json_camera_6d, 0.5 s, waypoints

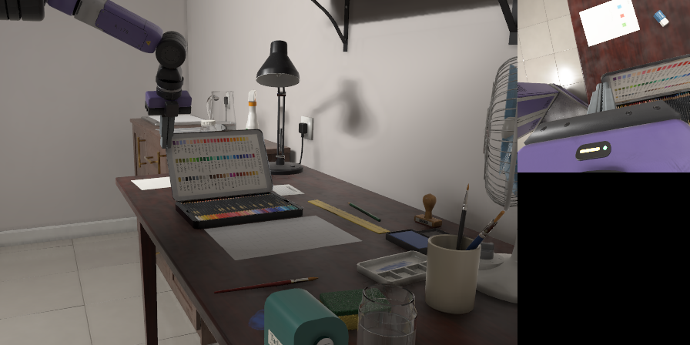R -251 -81 1378, -15 83 53, 92 -8 39, 2. Camera 375, 0 -98 -21
{"arm": {"position": [-0.251, -0.081, 1.378], "rotation": [-0.363, -0.546, 0.755, 0.919, -0.079, 0.385], "gripper": 0.002}}

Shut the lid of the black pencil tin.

{"arm": {"position": [-0.209, -0.074, 1.280], "rotation": [-0.312, -0.736, 0.600, 0.920, -0.076, 0.385], "gripper": 0.004}}
